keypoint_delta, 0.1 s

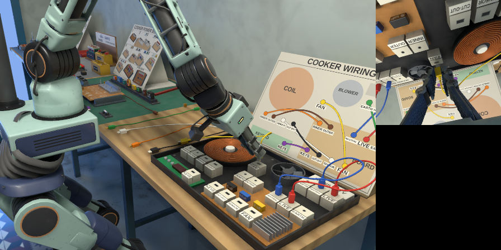R 167 376 761, 54 76 36, -56 0 83, 15. Base. Camera 1257, 0 38 93, 100 0 0

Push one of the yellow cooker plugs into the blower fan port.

R500500500492500512508500488 B500500500
